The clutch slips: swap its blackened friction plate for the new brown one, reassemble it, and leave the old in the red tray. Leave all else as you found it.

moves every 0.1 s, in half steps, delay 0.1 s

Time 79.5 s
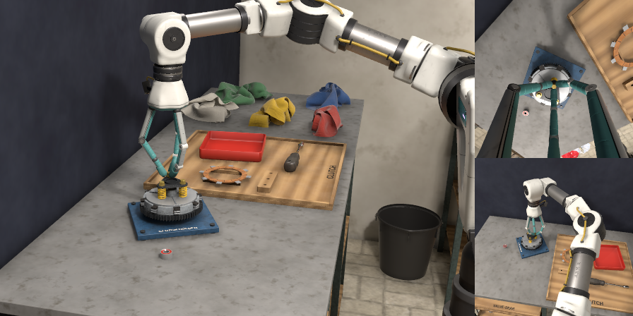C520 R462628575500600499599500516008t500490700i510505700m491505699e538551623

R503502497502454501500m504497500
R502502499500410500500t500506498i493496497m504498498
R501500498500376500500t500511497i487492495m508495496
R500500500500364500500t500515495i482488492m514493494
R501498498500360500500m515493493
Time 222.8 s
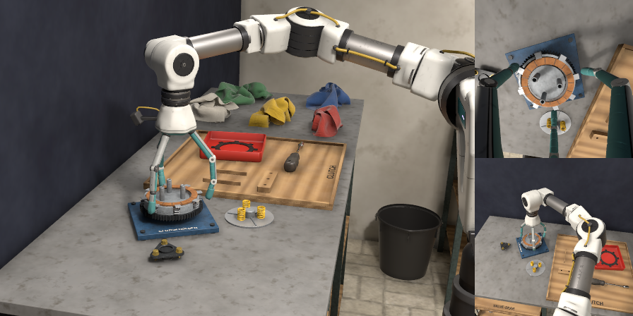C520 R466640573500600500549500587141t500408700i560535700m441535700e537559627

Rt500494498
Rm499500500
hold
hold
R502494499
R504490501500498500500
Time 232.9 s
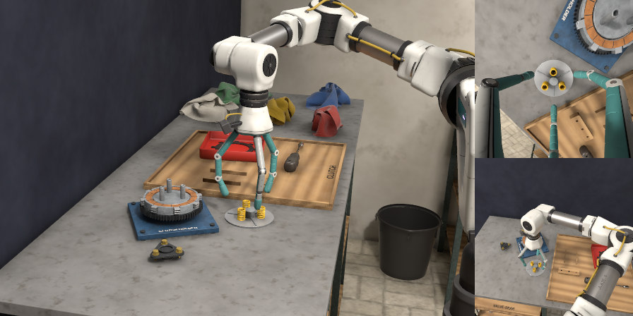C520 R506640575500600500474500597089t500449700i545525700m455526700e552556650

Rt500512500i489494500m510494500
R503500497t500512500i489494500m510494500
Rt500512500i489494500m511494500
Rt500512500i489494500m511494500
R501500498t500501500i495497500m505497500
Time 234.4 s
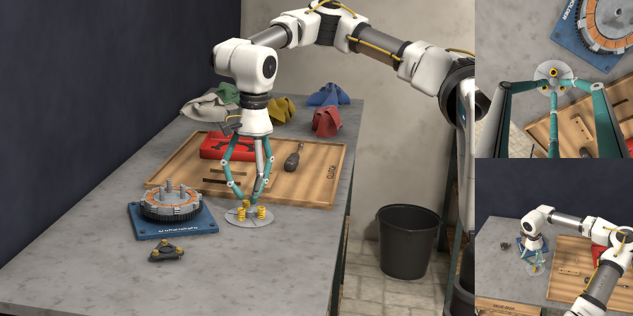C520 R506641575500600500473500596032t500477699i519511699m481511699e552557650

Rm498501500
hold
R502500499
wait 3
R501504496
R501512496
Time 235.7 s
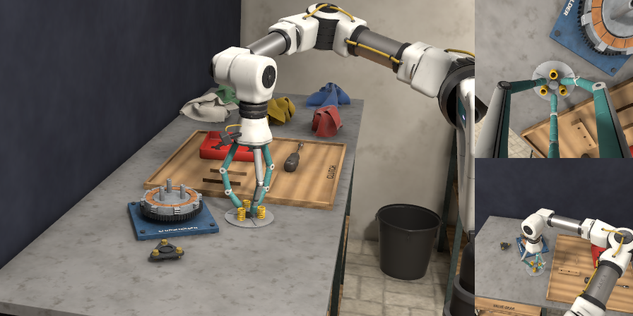C520 R506648575500600500473500596036t500476699i521512700m479512699e551560650

hold
R501502498
Ri501500500
hold
hold
Rt500504500i496498500m504498500
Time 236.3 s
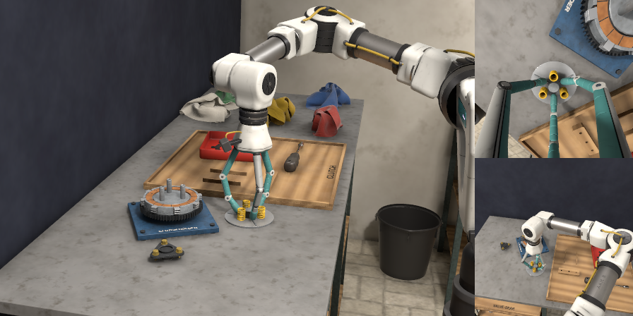C520 R506650575500600500473500596035t500476699i520512699m479512699e551561650

hold
Rt500504500
Rt500504500i496498500m503498500
Rt500504500m503498500
Rt500504500i497498500m503498500
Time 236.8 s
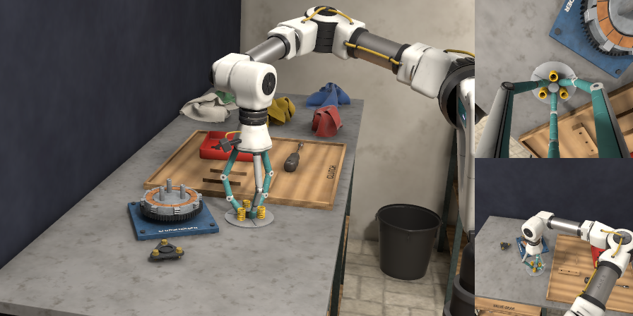C520 R506650575500600500473500596023t500482699i515509699m484509699e551561650

Rt500499500i497498500m503498500
Ri501500500m503498500
Rt500503499i497498499
Rt500510497i489494496m510494496
Rt500516495i481489493m518490493
Rt500516495i480488492m520489492
Rm519489492
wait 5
R501492498
R501484496
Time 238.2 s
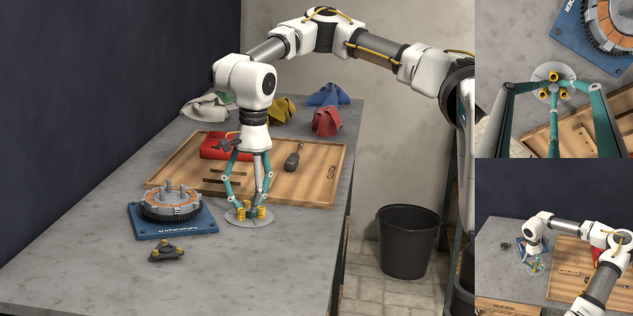C520 R506650575500600500473500596018t500484699i513508699m487508698e551561650

R501466496
R501446496
R499428498e511464499
R492418498
R480414496
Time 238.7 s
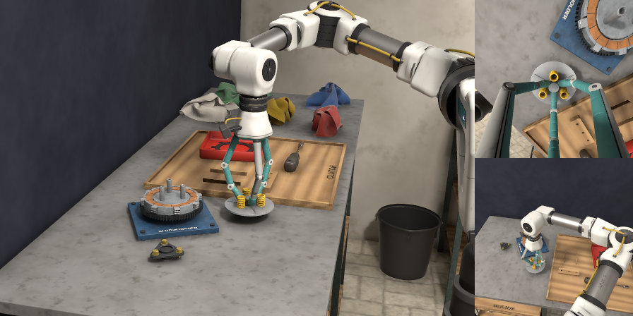C520 R505639575499600500473500596018t500484699i513508699m487508698e552555650

R467414493
R446422491
R426436489
R408454486
R396474485
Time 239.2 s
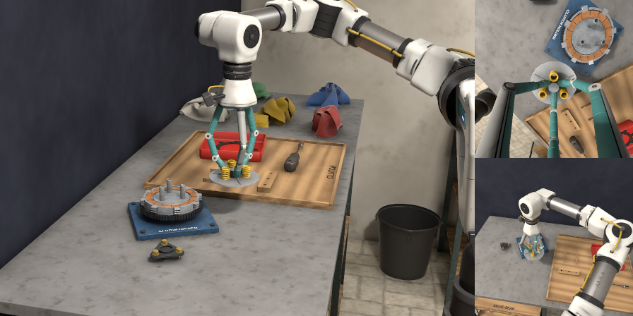C520 R493624573500600500473500596018t500484699i513508699m487508698e549550643

R390488485e451506432
R385496486502500501500
R394500486
R408510486
R430516490
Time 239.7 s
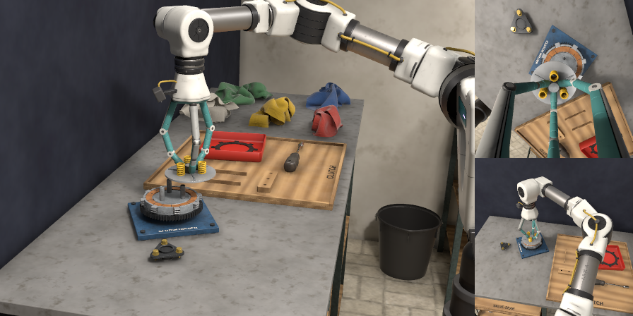C520 R469624570501600500473500596018t500484699i513508699m487507698e538553626

R456520494
R480514496
R495508496
Rm519490493
hold
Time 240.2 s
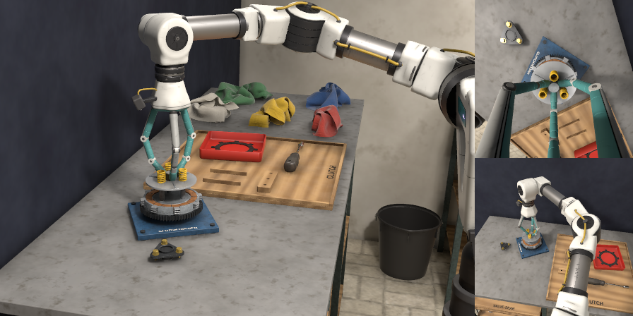C520 R463627569500600500473500596018t500484699i513508699m487508699e536556622

R502498499
hold
R502502499
R502510499499498502500
R502522499
R502532499
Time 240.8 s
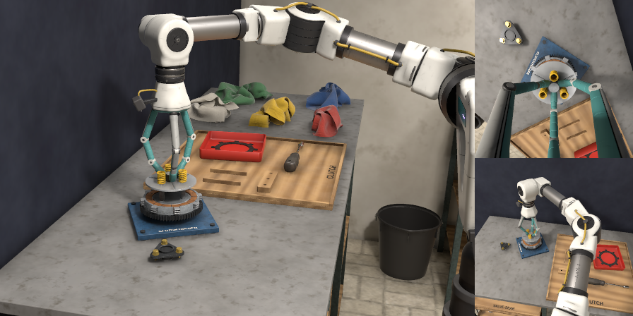C520 R463628570500600500473500596018t500484699i513508699m487508699e536557623

R501534496
R501528496
R503520497
R502514499
R502510499
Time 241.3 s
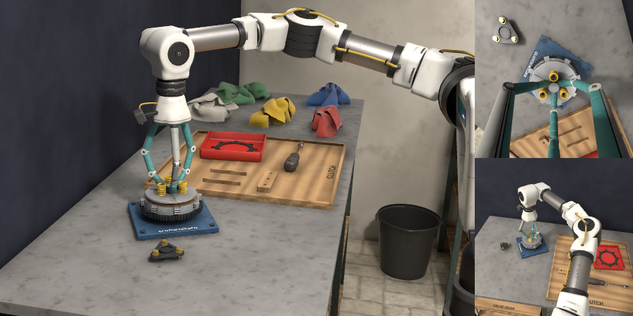C520 R463635569499600500472500596018t500484699i513508699m487508699e535560624

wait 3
Rt500507498i490494497m510495497
Rt500499500i500500501m500500501
R501498496i501500500m499500500
R501496498t500499500i501501500m499501500
R501486498t500498500i502501500m498501500
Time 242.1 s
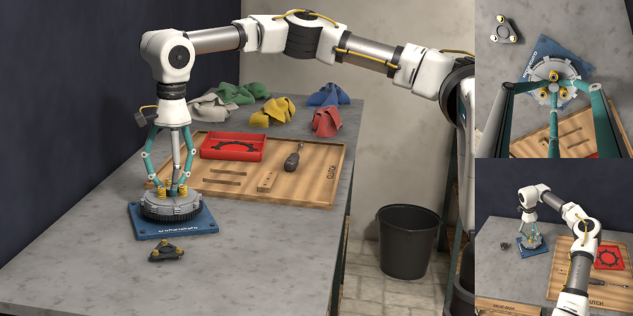C520 R463636569499600500472500596022t500482699i515509699m485509699e535560624

R501470496t500497500i502501500m498501500
R502444486t500491500i508504500m492504500
R503430468t500486500i512507500m488507500
R504438428i511506500m488507500
R505460389t500494500
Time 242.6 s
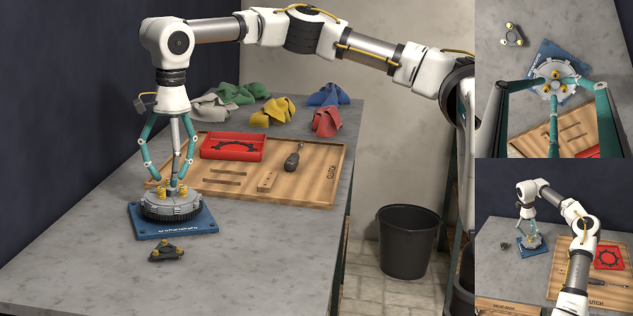C520 R463626565499600500472500596050t500468699i527516699m473516699e535555620

R504482357501502498500i503501500
R504496347
R505518354e475512385
R504540370500502500500
R502566405
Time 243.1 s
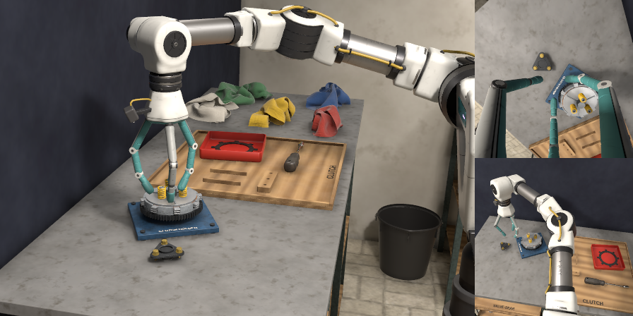C520 R464628533501600500473500596055t500466699i530517699m470517699e530556596

R503582440
R504574472
R503556488
R501528496
hold
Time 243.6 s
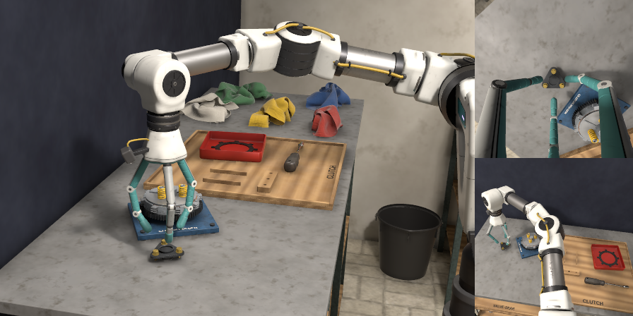C520 R465641527500600500474500597055t500466699i530517699m470517699e528564591

R502500499
hold
hold
hold
R502508499
R502520499
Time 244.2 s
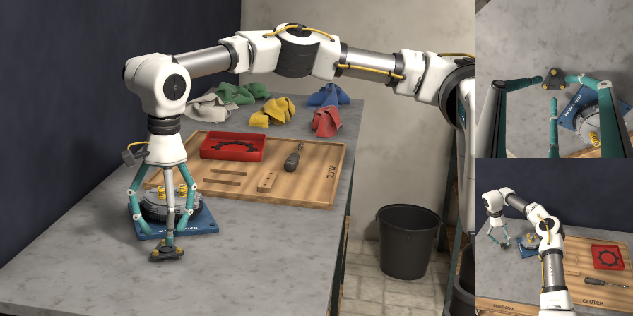C520 R465641527500600500474500597055t500466699i530517699m470517699e528564591

R502536499
R503542497
R503538497
R502528499
R501516498
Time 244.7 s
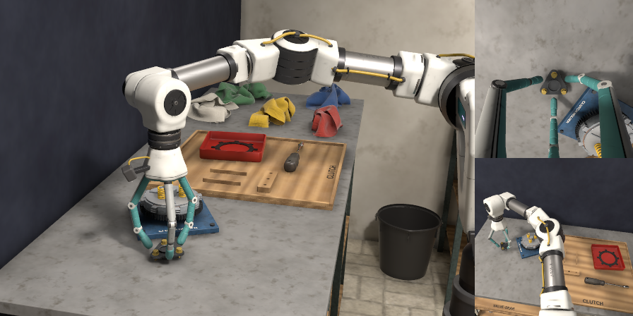C520 R465649527500600500474500597055t500466699i530517699m470517699e527568591

hold
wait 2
Rt500502500i498499500m502499500
Rt500504500i496498500m504498500
Ri496498500m504498500
Rt500504501i496498500m504498500
